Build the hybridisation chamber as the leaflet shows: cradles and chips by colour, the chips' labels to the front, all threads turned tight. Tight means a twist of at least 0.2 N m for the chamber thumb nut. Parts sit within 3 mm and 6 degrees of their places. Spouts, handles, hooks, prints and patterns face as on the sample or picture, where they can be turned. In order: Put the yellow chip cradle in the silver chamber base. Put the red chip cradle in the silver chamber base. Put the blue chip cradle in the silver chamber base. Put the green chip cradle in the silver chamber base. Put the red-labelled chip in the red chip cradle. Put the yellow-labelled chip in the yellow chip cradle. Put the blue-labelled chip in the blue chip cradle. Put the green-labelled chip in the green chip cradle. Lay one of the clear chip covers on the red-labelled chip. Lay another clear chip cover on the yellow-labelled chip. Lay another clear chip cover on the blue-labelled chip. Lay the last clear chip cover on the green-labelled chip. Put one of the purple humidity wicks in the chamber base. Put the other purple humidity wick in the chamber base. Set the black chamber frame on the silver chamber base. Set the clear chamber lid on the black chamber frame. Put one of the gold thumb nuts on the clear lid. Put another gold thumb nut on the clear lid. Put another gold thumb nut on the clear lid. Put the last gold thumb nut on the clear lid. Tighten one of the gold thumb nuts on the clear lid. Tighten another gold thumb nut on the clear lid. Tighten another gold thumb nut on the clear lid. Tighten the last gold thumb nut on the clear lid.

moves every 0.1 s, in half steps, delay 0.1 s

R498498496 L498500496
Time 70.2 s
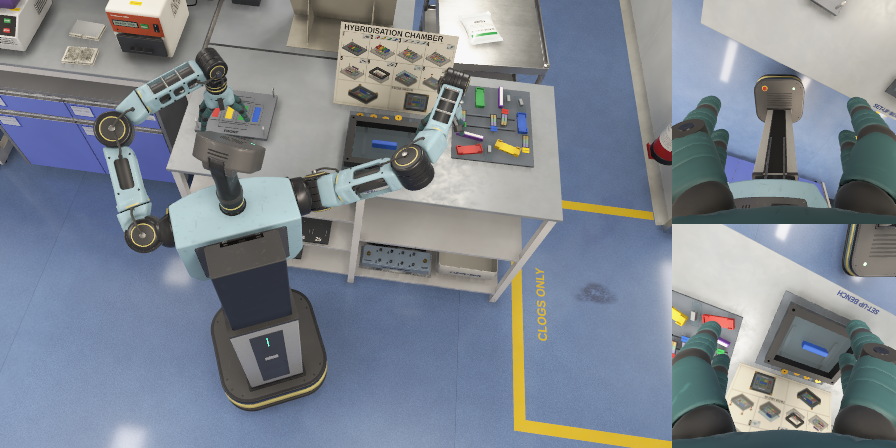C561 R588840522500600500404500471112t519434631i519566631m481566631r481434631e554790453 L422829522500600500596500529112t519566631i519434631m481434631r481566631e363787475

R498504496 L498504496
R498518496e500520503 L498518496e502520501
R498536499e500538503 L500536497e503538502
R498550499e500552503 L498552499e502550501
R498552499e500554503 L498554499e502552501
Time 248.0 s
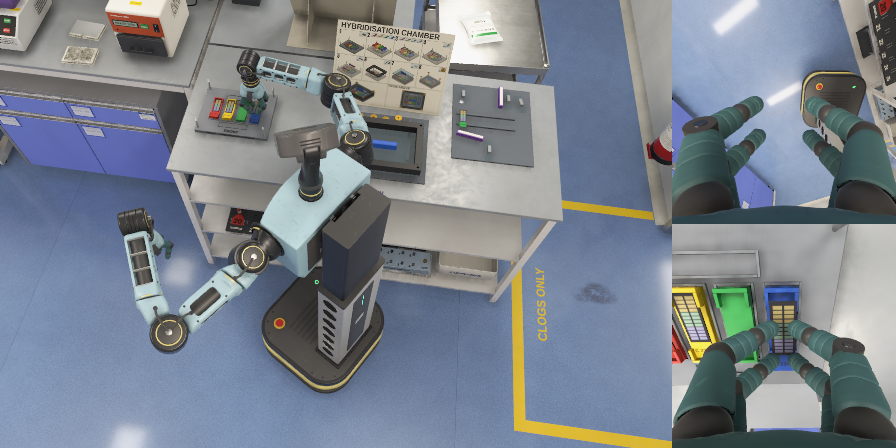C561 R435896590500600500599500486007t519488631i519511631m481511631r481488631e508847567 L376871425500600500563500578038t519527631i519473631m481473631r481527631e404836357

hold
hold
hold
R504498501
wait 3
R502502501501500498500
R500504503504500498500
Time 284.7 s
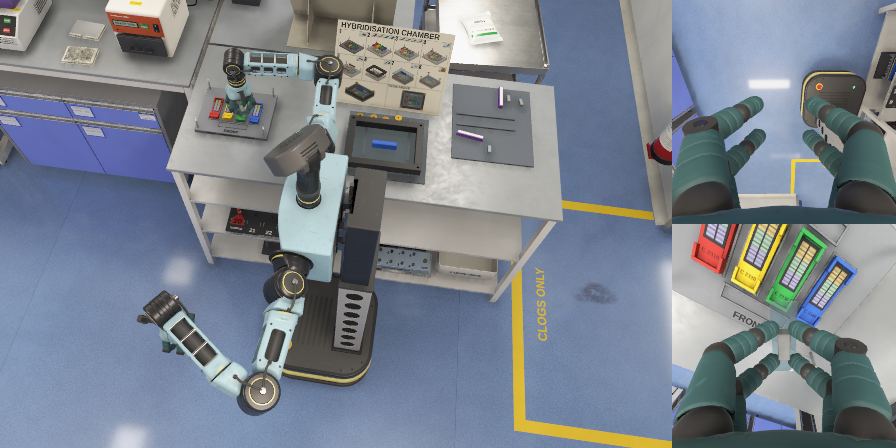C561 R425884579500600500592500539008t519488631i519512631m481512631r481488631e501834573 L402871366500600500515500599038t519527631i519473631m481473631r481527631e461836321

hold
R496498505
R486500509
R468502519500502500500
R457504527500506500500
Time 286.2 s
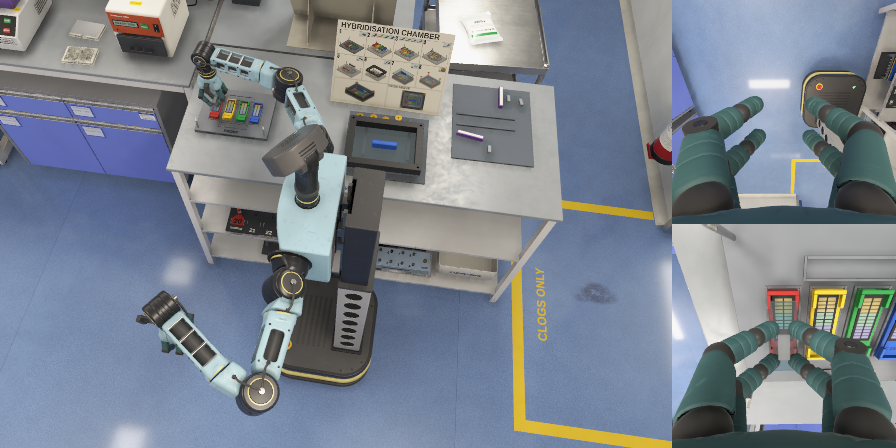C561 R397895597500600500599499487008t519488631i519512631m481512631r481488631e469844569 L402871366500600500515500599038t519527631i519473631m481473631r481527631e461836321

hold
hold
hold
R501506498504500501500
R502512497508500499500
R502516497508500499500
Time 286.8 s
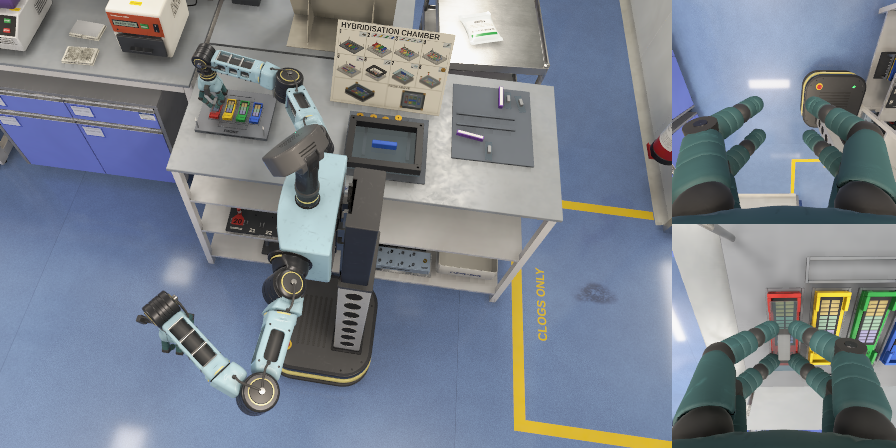C561 R397896597500600501599500487008t519488631i519512631m481512631r481488631e469844570 L402871366500600500515500599038t519527631i519473631m481473631r481527631e461836321

R502518497
R502512497503500500500
R501508496
R502504497499500502500
R501504498494500501500
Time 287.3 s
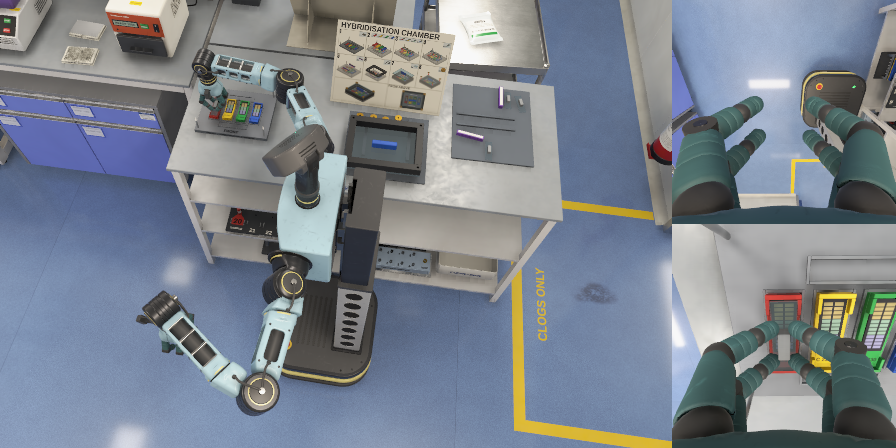C561 R397899596501600505599500487008t519488631i519512631m481512631r481488631e470845570 L402871366500600500515500599038t519527631i519473631m481473631r481527631e461836321

R502506501492500501500
R502508501492500501500
hold
hold
hold
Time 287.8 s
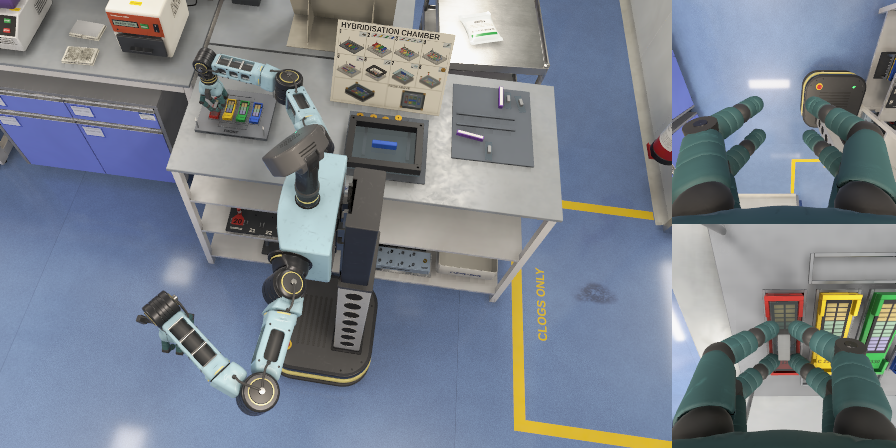C561 R397900596500600500599500487008t519488631i519512631m481512631r481488631e469846569 L402871366500600500515500599038t519527631i519473631m481473631r481527631e461836321

hold
Rt500503499i500495498m500495498r500505498
Rt500499500i500500499m500500499r500500499
Rt500496500i500504500m500504500r500496500
Rm500504501
Rt500496501i500504501m500504501r500496501
hold
Rt500499500i500501500
hold
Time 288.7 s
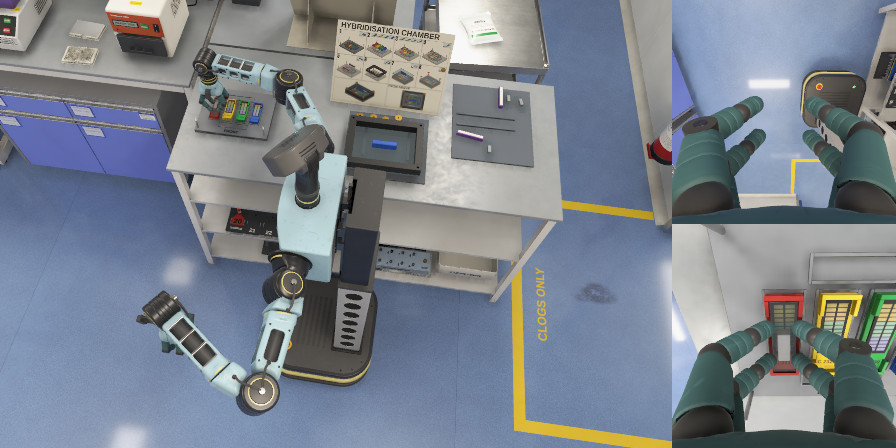C561 R397900596500600500599500487016t519483631i519516631m481516631r481484631e469846569 L402871366500600500515500599038t519527631i519473631m481473631r481527631e461836321

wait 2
R503484500i500501500m500501500r500499500
R503464500
R505438496
R512420491
R539418475
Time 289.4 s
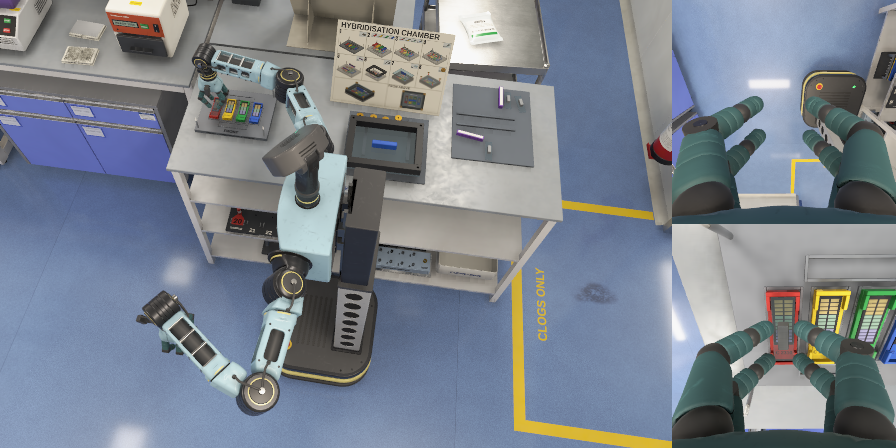C561 R398894596500600500599500487017t519483631i519517631m481517631r481483631e469844570 L402871366500600500515500599038t519527631i519473631m481473631r481527631e461836321

R568428456
R593450440
R605470434
R602486435
R593496440
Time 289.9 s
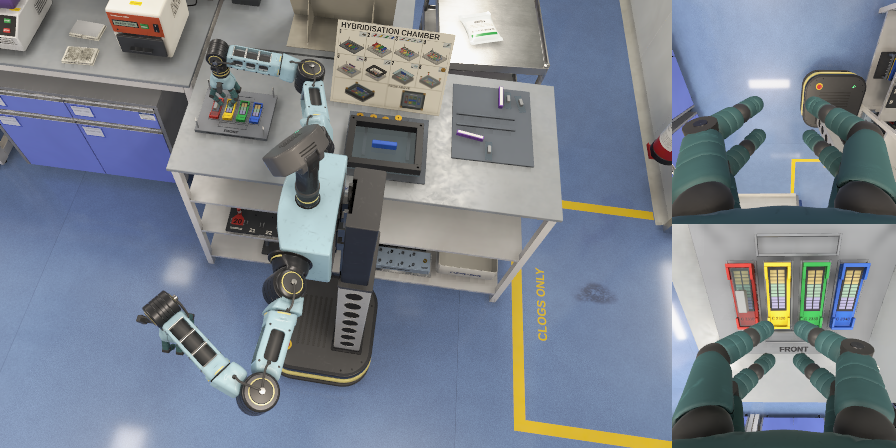C561 R413882586499600501599501487017t519483631i519517631m481517631r481483631e486839574 L402871366500600500515500599038t519527631i519473631m481473631r481527631e461836321

R570506455
R546514470
R525514484
hold
hold
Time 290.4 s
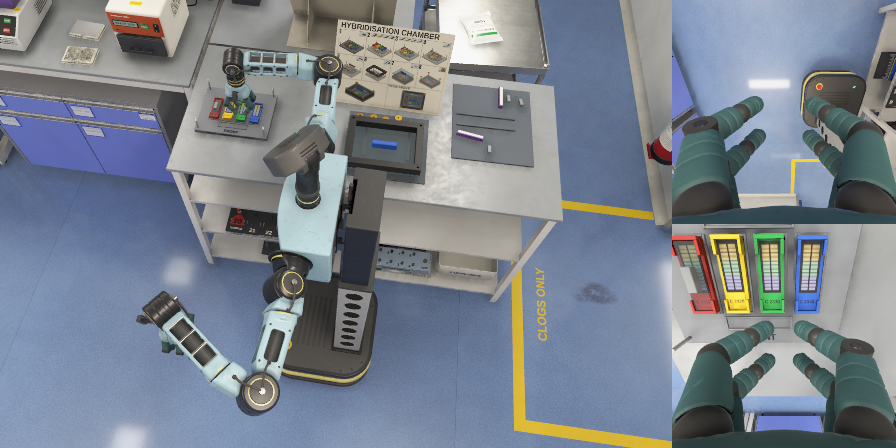C561 R425883579500600501599500487017t519483631i519517631m481517631r481483631e501833573 L402871366500600500515500599038t519527631i519473631m481473631r481527631e461836321

hold
hold
B499500499
B492499495
B480498486
B466498476
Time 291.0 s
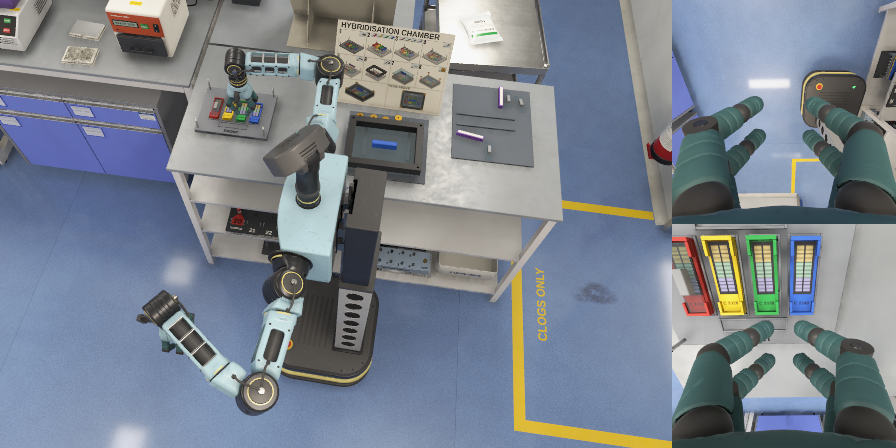C561 R428884579501600500599499486017t519483631i519517631m481517631r481483631e503833573 L403872367501600500517500599038t519527631i519473631m481473631r481527631e461836321

B454497467
B446497462
B441497458
B441497457
B444497459
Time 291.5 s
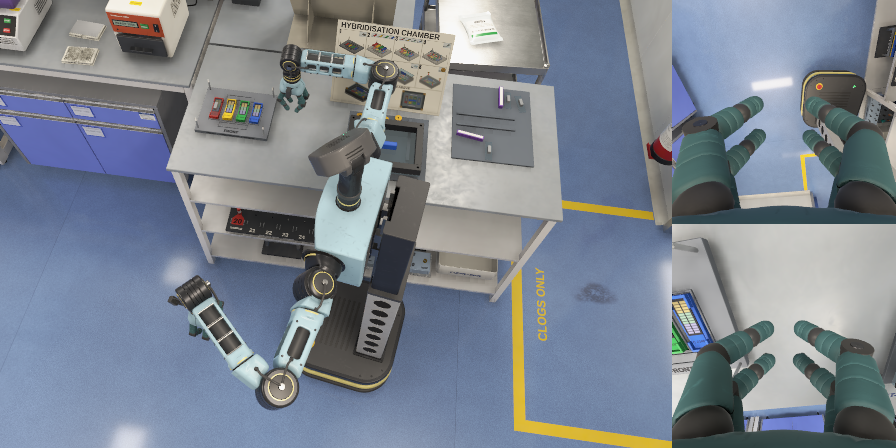C561 R476884585500600500596500472017t519483631i519517631m481517631r481483631e545833568 L422871378500600500530500595038t519527631i519473631m481473631r481527631e472836324

B450497464
B459497471
B472498480
B486499490
B493498494
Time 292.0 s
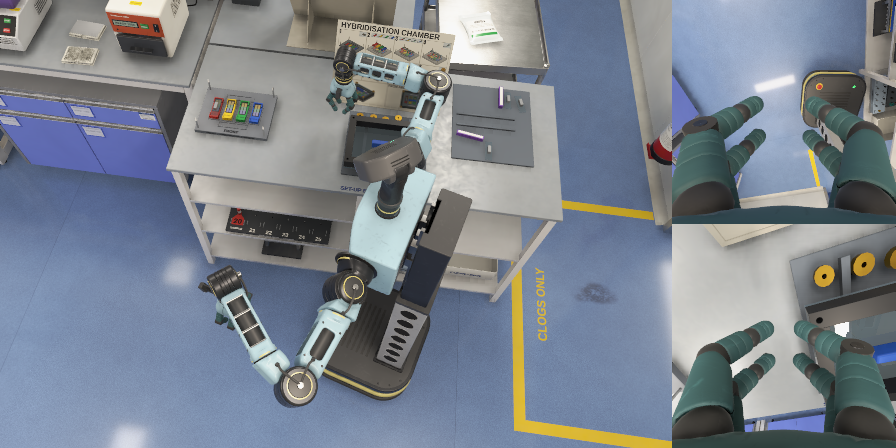C561 R515883583499600500592501462017t519483631i519517631m481517631r481483631e585833559 L438870384500600500540500591038t519527631i519473631m481473631r481527631e481836326

B488494490
B476487481
B463481471
B453478464
B448475460
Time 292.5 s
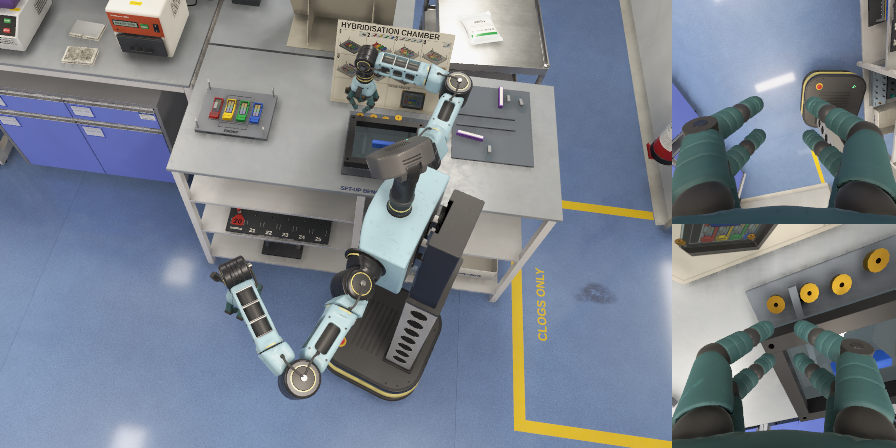C561 R538884586501600500589500455017t519483631i519517631m481517631r481483631e605833557 L447871393500600500547500588038t519527631i519473631m481473631r481527631e487837330

B446474458
R493500500 B447475459
B452477462
B459480467
B469485475
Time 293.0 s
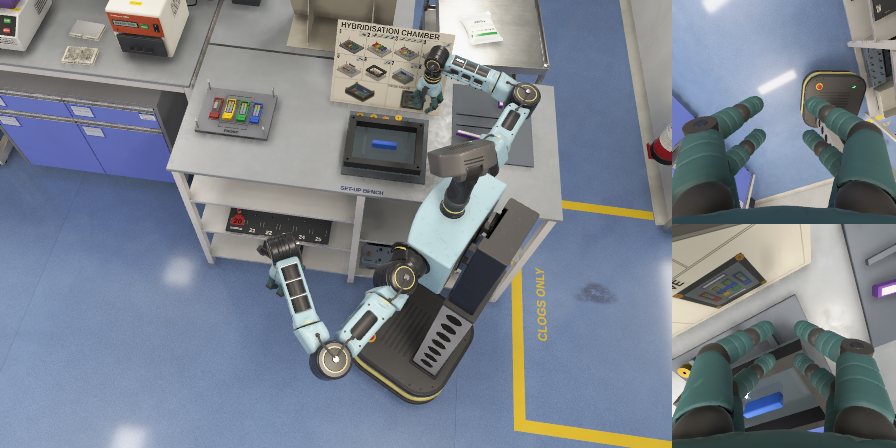C561 R593884586500600500582500442017t519483631i519517631m481517631r481483631e654833547 L474871409500600500560500580038t519527631i519473631m481473631r481527631e503836341

B481491485
hold
hold
hold
hold
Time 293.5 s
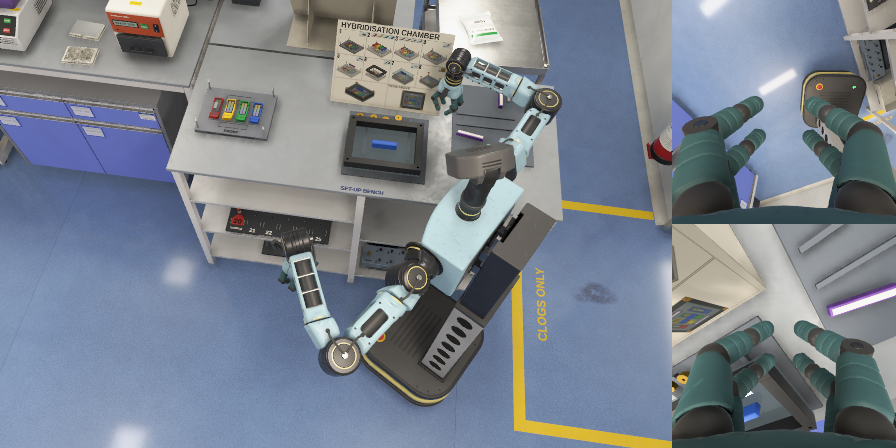C561 R606884585500600500579500439017t519483631i519517631m481517631r481483631e669833542 L480871412500600500563500578038t519527631i519473631m481473631r481527631e509836344

hold
hold
hold
hold
hold
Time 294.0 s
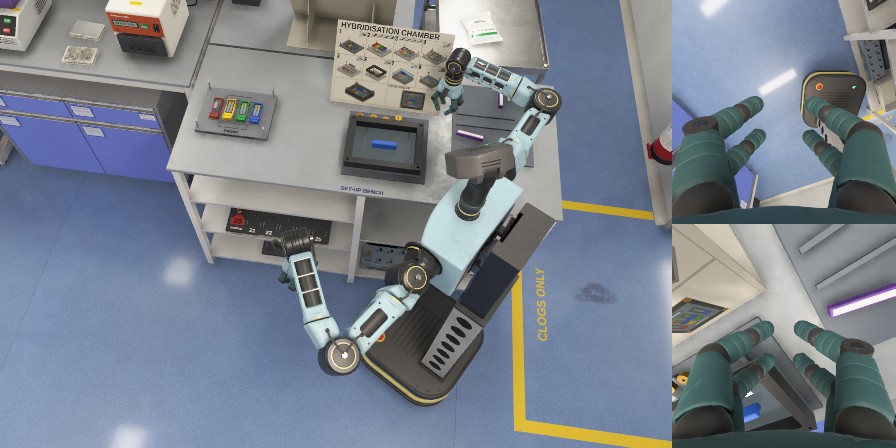C561 R606884585500600500579500439017t519483631i519517631m481517631r481483631e669833542 L481871412500600500563500578038t519527631i519473631m481473631r481527631e508836344

hold
hold
R515500504
R532500511
R558500519500496500500
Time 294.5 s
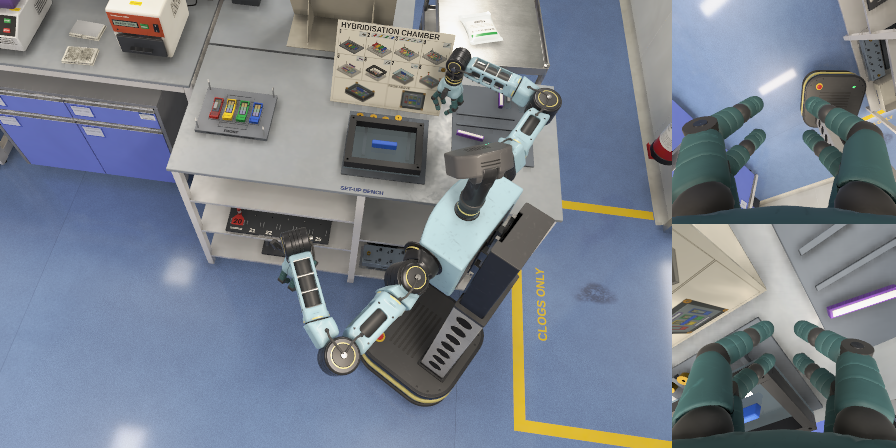C561 R607884585500600500579500439017t519483631i519517631m481517631r481483631e670833542 L480871412500600500563500578038t519527631i519473631m481473631r481527631e508836344

R581500526500490500500
R603502533500482500500
R615502537500474500500
R623502540500470500500
R624502542501466498500
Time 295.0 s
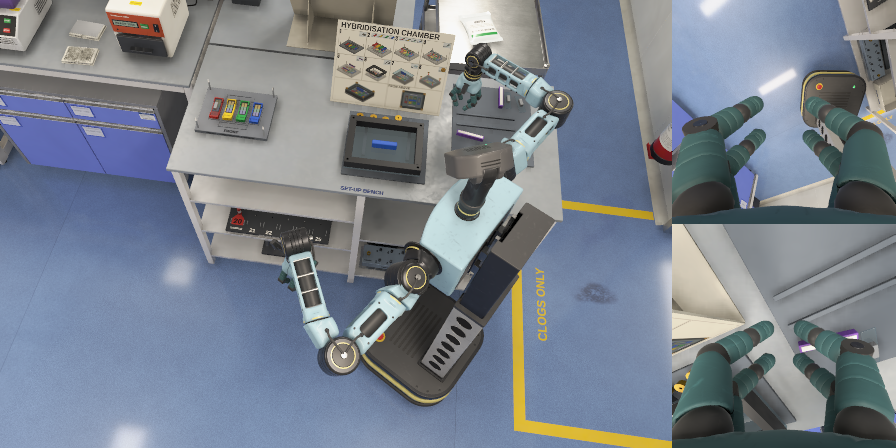C561 R626884592500600499586500449017t519483631i519517631m481517631r481483631e676829536 L480871412500600500563500578038t519527631i519473631m481473631r481527631e508836344

R626502543501462498500
R626502543501460498500e515494481
R624502542503460500500e510502490
R624502542503460500500
R625502540501460498500
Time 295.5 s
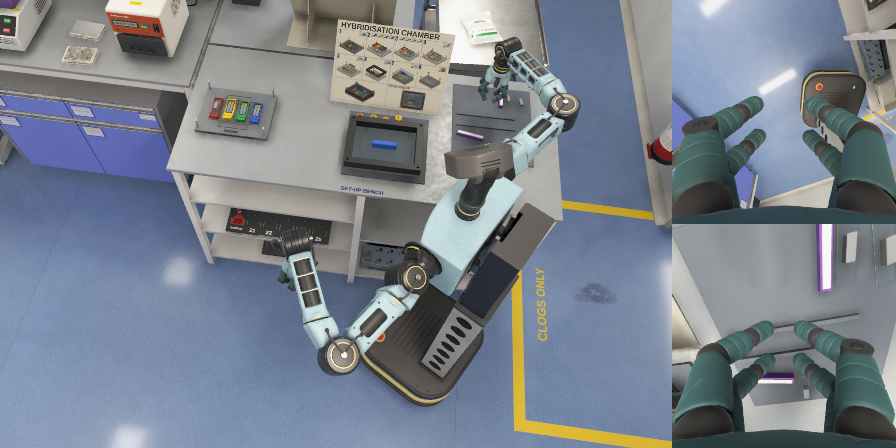C561 R652885602500600500597500474017t519483631i519517631m481517631r481483631e680826531 L480871412500600500563500578038t519527631i519473631m481473631r481527631e508836344

R624502542501460498500
R623508540501462498500
R618518540501466498500
R597538531501472498500
R570556523501478498500
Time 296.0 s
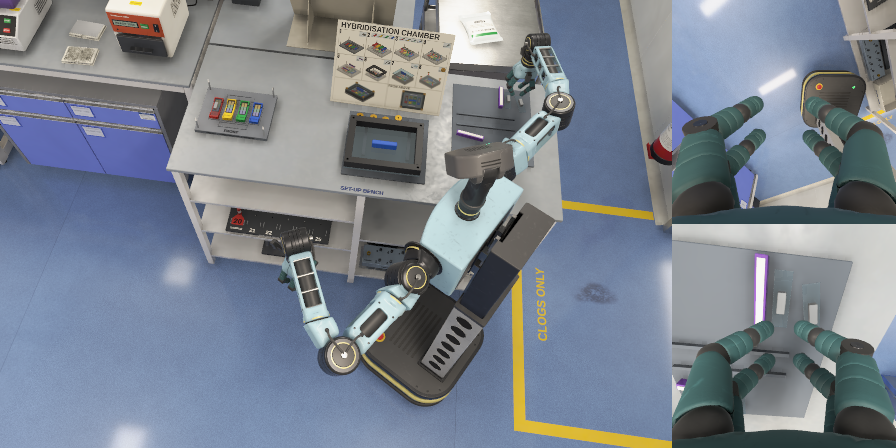C561 R679887611499600499600501501017t519483631i519517631m481517631r481483631e678829534 L480871412500600500563500578038t519527631i519473631m481473631r481527631e508836344

R539558512501486498500
R516548505
R504528501
hold
hold
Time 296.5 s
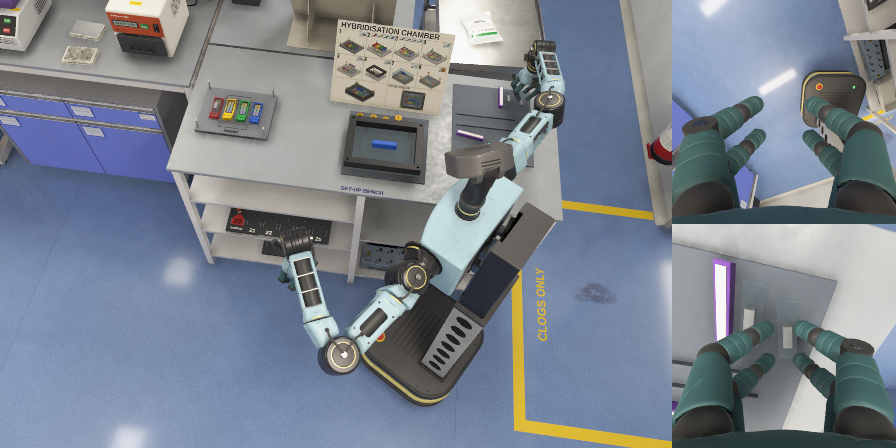C561 R685898613500600500600500509017t519483631i519517631m481517631r481483631e673833539 L480871412500600500563500578038t519527631i519473631m481473631r481527631e508836344

R500500497
hold
hold
R505506494
R508516489500498500500
R508526489
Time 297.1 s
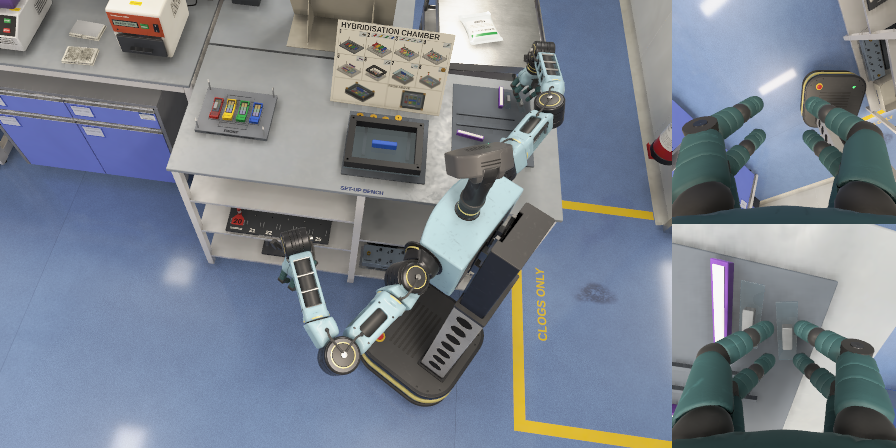C561 R686899613500600500600500509017t519483631i519517631m481517631r481483631e674832538 L480871412500600500563500578038t519527631i519473631m481473631r481527631e508836344

R507534490
R503534492500498500500
R502528494
R501516496
hold
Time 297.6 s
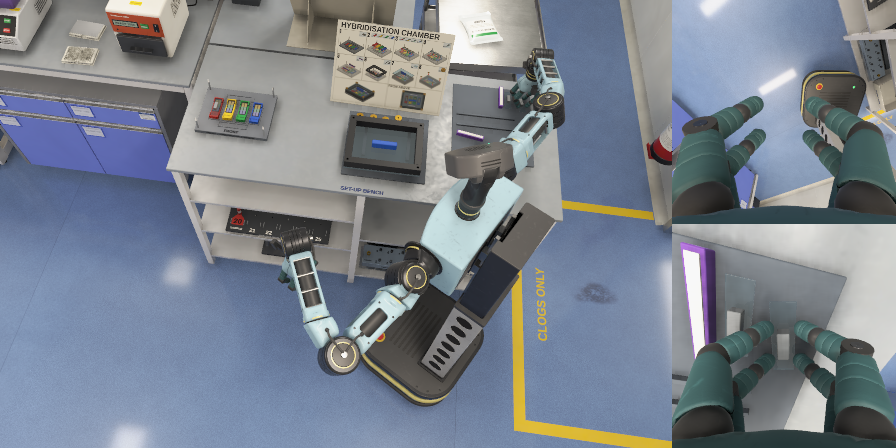C561 R687905612500600499599500511017t519483631i519517631m481517631r481483631e674833538 L480871412500600500563500578038t519527631i519473631m481473631r481527631e508836344

hold
Rt500504500i500496500m500495500r500505500
hold
Rt500504500i500496500m500495500r500499500
R501500498t500505500i500495500m500501500r500499500
Ri500495500
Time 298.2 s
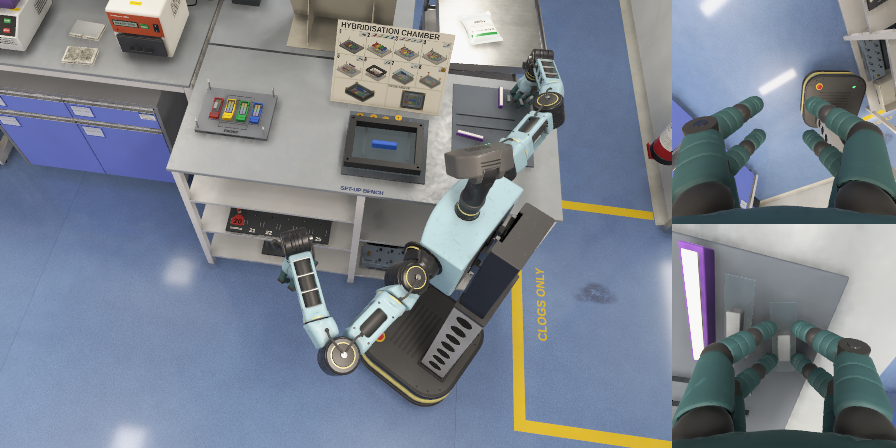C561 R687906612500600500599500511012t519486631i519514631m481514631r481485631e674833538 L480871412500600500563500578038t519527631i519473631m481473631r481527631e508836344

Rt500500501i500495500r500499500
Rt500501499i500498499m500496499r500503499
Rt500505498i500493497m500491497r500508497
R501502498500500500500m500490497r500509497
R501502498t500506498i500493497
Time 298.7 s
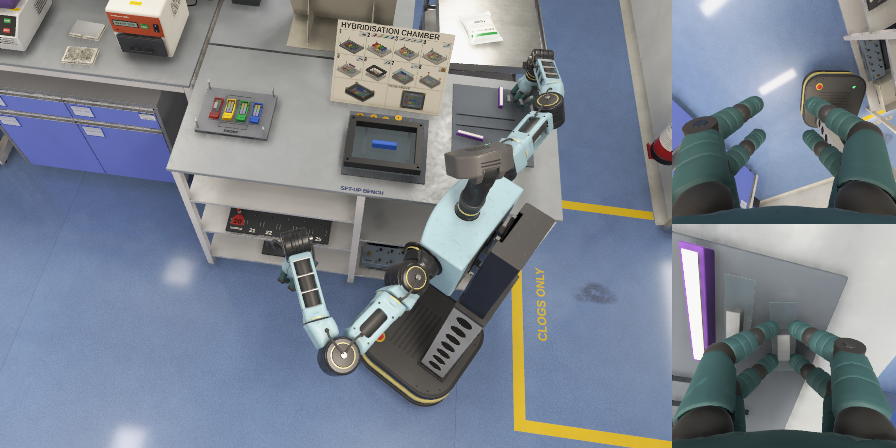C561 R687905612500600500599500511007t519488631i519512631m481512630r481488630e674833538 L480871412500600500563500578038t519527631i519473631m481473631r481527631e508836344

Ri500492497
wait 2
R501492498
R501480498
R501458498t500505498i500494497m500494498r500505498
R497438498t500504499i500495498m500496499r500503499
R490412493
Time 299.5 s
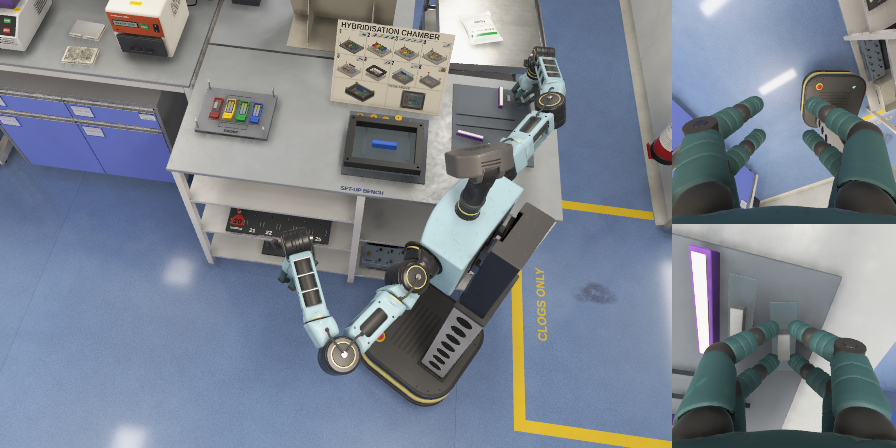C561 R687901612500600500599500511007t519488631i519512631m481512631r481488630e675832538 L481871412500600500563500578038t519527631i519473631m481473631r481527631e508836344

R478398483i500494498m500495498r500504499e525478471
R448410466t500505498
R418434445i500493497m500494497r500506498
R396462431i500492497m500493497
R384478424
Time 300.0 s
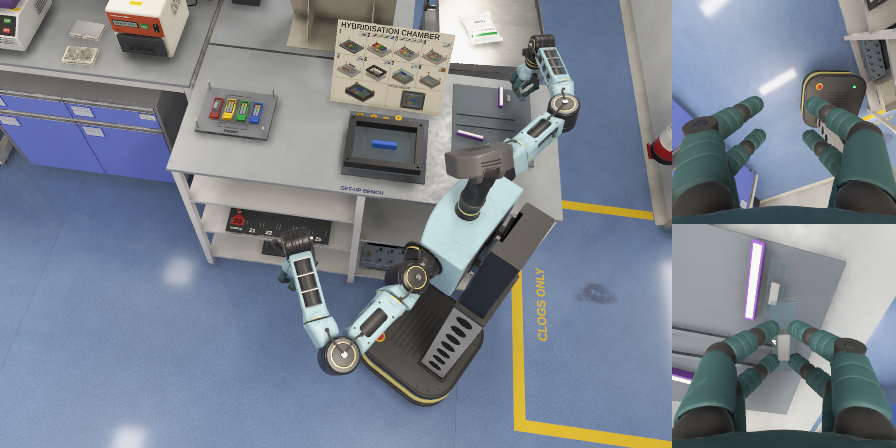C561 R677884606501600501599499511007t519488631i519512631m481512631r481488630e680827531 L481871412500600500563500578038t519527631i519473631m481473631r481527631e508836344

R379488421e525484457
R379492421
R379494421
R381494422
R387498427
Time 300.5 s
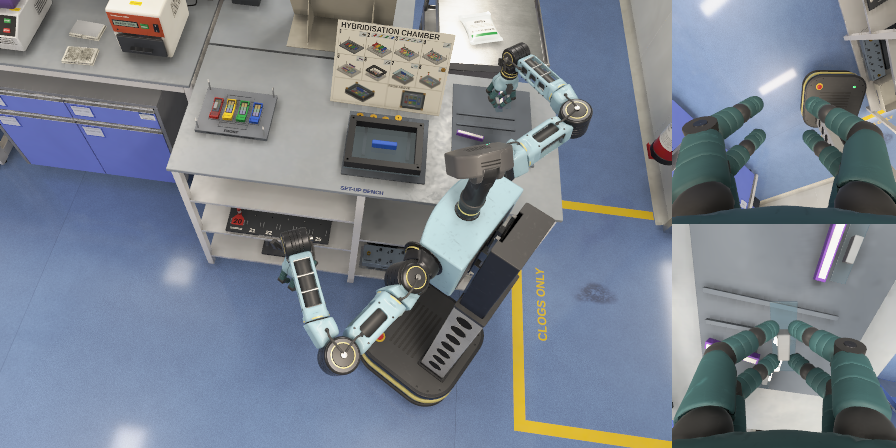C561 R652882590501600501599499511007t519488631i519512631m481512630r481488630e686822522 L480871412500600500563500578038t519527631i519473631m481473631r481527631e508836344

R400502434
R423510449
R448516466
R473514479
Ri500493497m500494498r500504498
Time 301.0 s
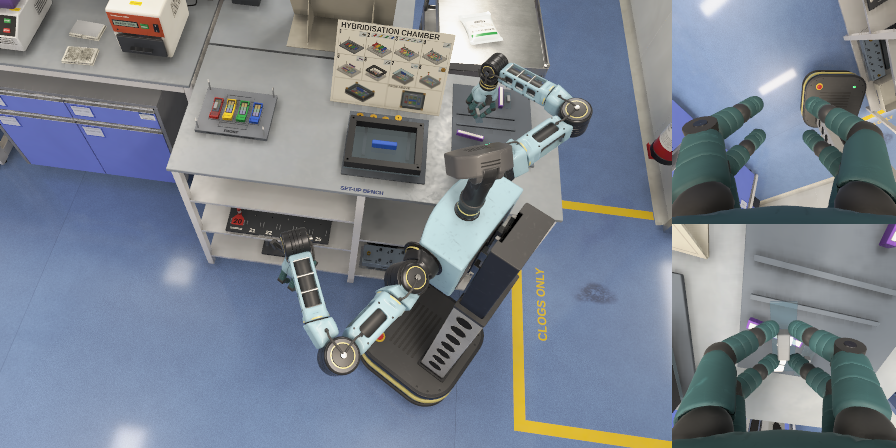C561 R634884579501600500599499511007t519488631i519512631m481512630r481488630e685821522 L480871412500600500563500578038t519527631i519473631m481473631r481527631e508836344

Rt500504499i500495498m500496499r500503499
hold
hold
Rt500504498m500496498 B501500501
B507504507
R500500500 B518511517
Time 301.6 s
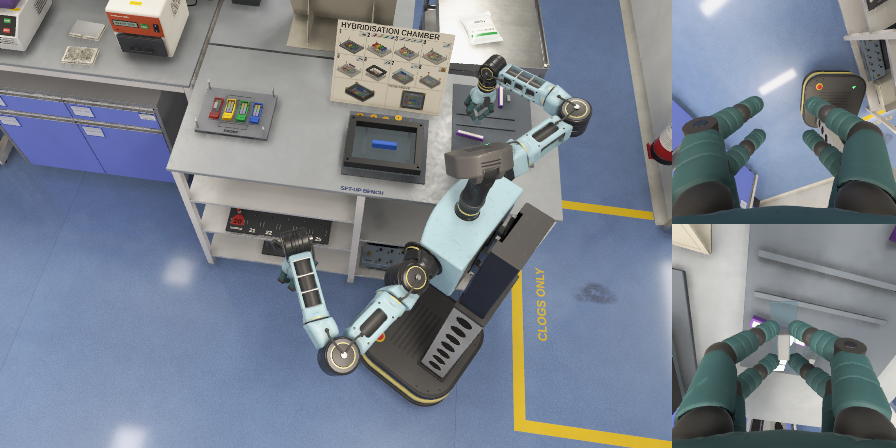C561 R634884578500600500599500511007t519488631i519512631m481512631r481488630e685821522 L480871412500600500563500578038t519527631i519473631m481473631r481527631e508836344

B531519529
B541525539
B547528546
B549530548
B547529546
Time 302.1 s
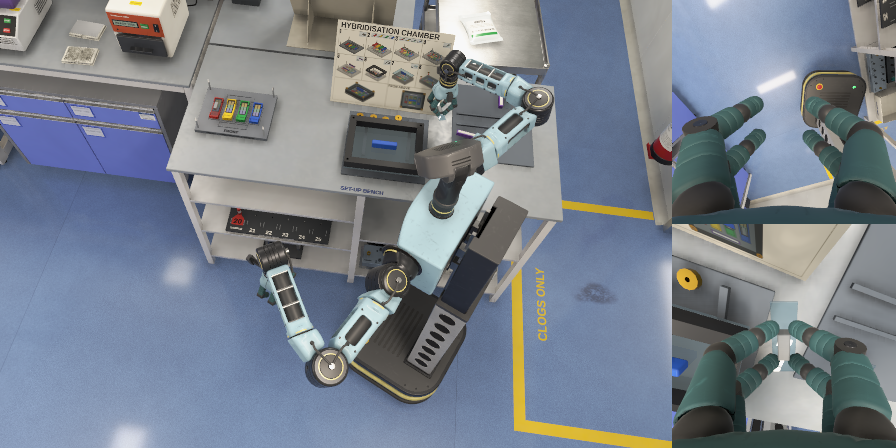C561 R595884583500600500597500523008t519488631i519512631m481512630r481488630e653821534 L463871400500600500553500585038t519527631i519473631m481473631r481527631e499836335

B541526540
B533520532
B522513522
B510506511
B507502507
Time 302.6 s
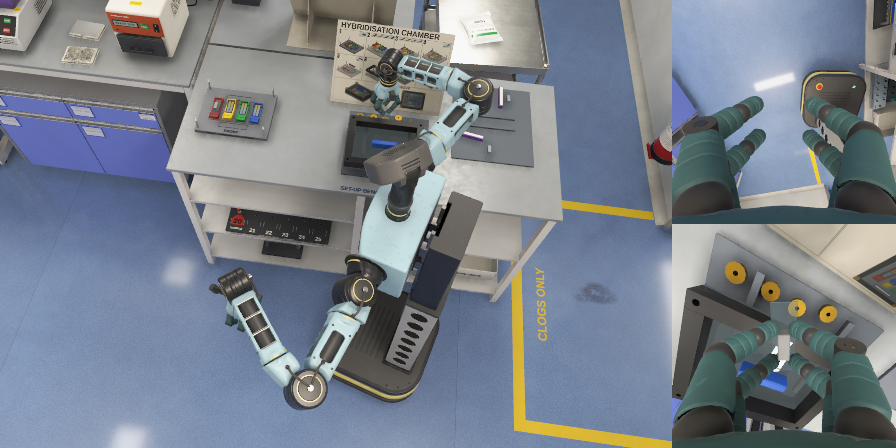C561 R549884582501600500593499536008t519488631i519512631m481512630r481488630e615821541 L444872382501600500541500591038t519527631i519473631m481473631r481527631e490836324

B516502513
B530504525
B541507534
B549509541
B553510544
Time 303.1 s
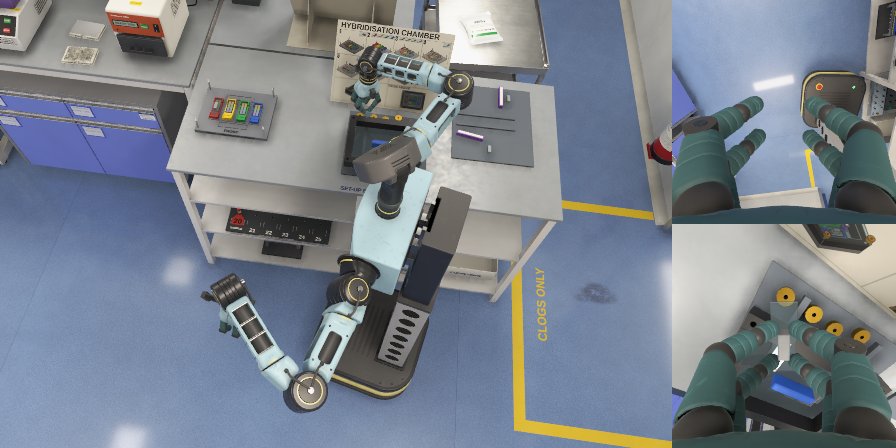C561 R528884585500600500590500543008t519488631i519512631m481512630r481488630e594822548 L438870377500600500534500594038t519527631i519473631m481473631r481527631e485836322

B553510544
B549509541
B542508536
B533506529
B521503519
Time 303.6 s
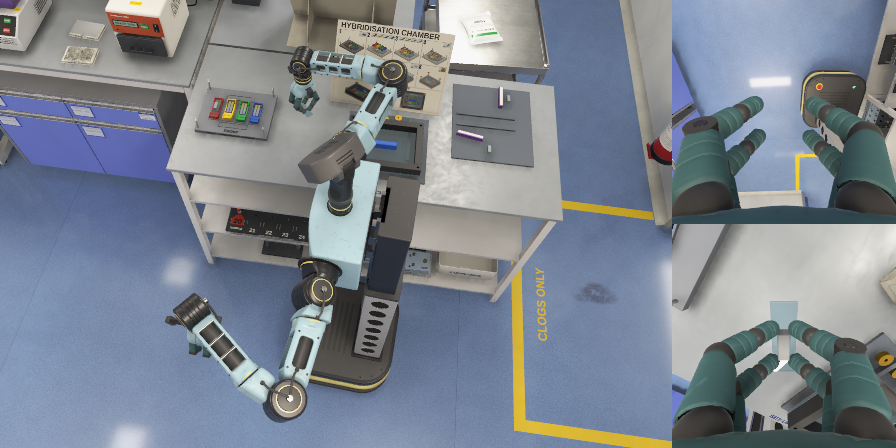C561 R476884583501600500583500556008t519488631i519512631m481512630r481488630e548821557 L419871364500600500518500598038t519527631i519473631m481473631r481527631e477836317

hold
hold
hold
hold
hold
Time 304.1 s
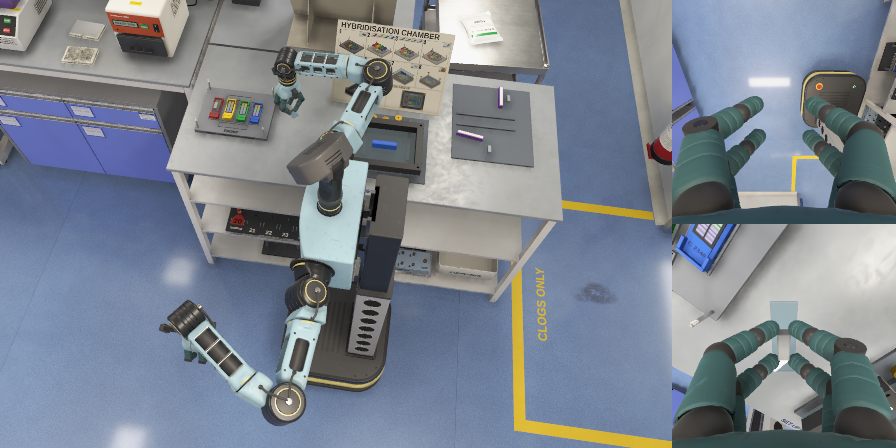C561 R467884581500600500581500559008t519488631i519512631m481512630r481488630e539821558 L418871361500600500515500599038t519527631i519473631m481473631r481527631e476836316

hold
hold
hold
hold
hold
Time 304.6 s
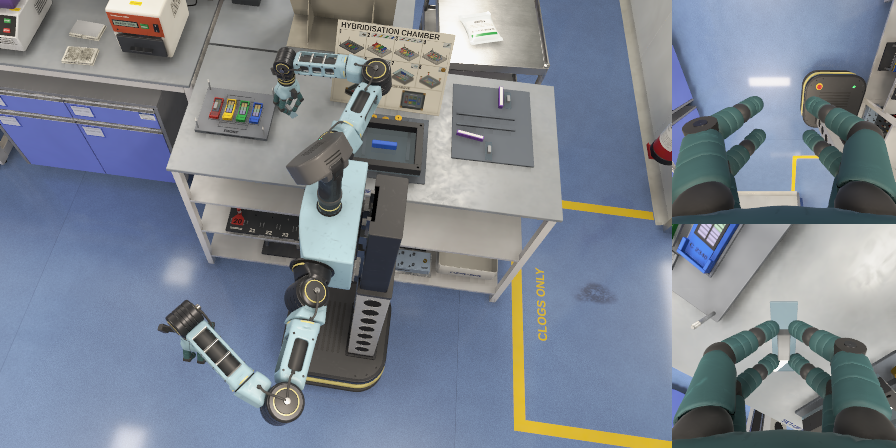C561 R466884581500600500581500559008t519488631i519512631m481512630r481488630e539821559 L417871361500600500515500599038t519527631i519473631m481473631r481527631e475836316

hold
R493500500
R483500502
R468500506
R451500508500504500500
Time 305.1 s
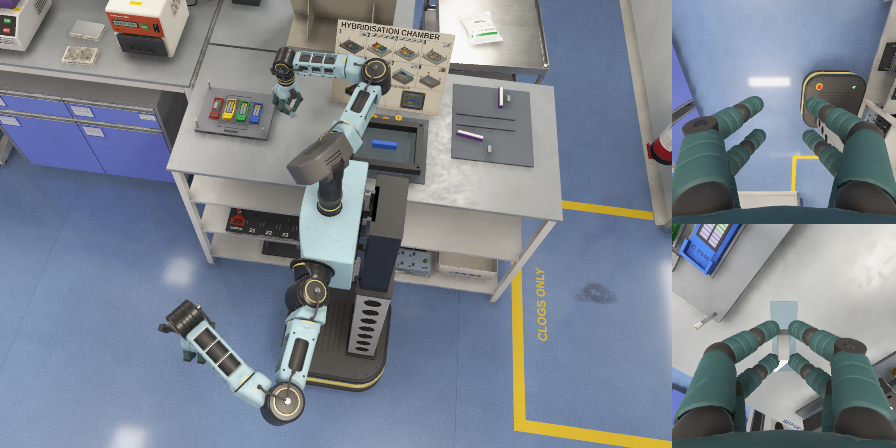C561 R465884582500600500581500559008t519488631i519512631m481512630r481488630e538822559 L417871361500600500515500599038t519527631i519473631m481473631r481527631e475836316

R429502511500516500500
R406504514500530500500
R389506516502542501500
R381506518502552501500t500505498i500493497m500494498r500505498
R375506518502558501500
